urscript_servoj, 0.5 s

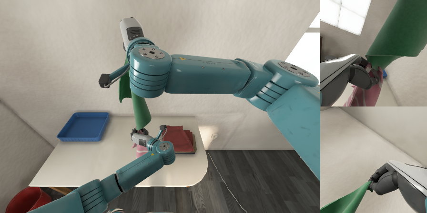R joints 92 8 -79 110 1 -87 80, 497 90 901, 82 21 -53, 51 14 85, 0, tips 15 46 121, 22 55 126, 6 54 124. L joints 26 -2 -59 76 -49 -105 168, 488 104 493, 90 12 -42, 13 -99 1, 1, tips 15 -43 122, 21 -59 124, 4 -60 125. Torso joints 747. Base. Head 0 42. Camera 94 0 1011, 74 0 -67, 0 -100 0
servoj([1.6092, 0.1397, -1.3795, 1.9278, 0.0240, -1.5262, 1.3954]) # right
rq_move(255) # right
set_thumb([0.015, 0.046, 0.121]) # right
set_index([0.022, 0.055, 0.126]) # right
set_middle([0.006, 0.054, 0.124]) # right
servoj([0.4451, -0.0303, -1.0383, 1.3347, -0.8504, -1.8240, 2.9386]) # left
rq_move(251) # left
set_thumb([0.015, -0.043, 0.122]) # left
set_index([0.021, -0.059, 0.124]) # left
set_middle([0.004, -0.060, 0.125]) # left
set_torso([0.747])
set_base([0.000, 0.000, 0.0000])
set_head([-0.0002, 0.7344])

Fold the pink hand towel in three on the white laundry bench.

servoj([1.6094, 0.1406, -1.3789, 1.9287, 0.0246, -1.5250, 1.3949]) # right
set_thumb([0.020, 0.076, 0.104]) # right
set_index([0.019, 0.030, 0.112]) # right
set_middle([0.005, 0.044, 0.118]) # right
rq_move(255) # left
set_thumb([0.016, -0.049, 0.120]) # left
set_index([0.021, -0.054, 0.122]) # left
set_middle([0.004, -0.058, 0.123]) # left
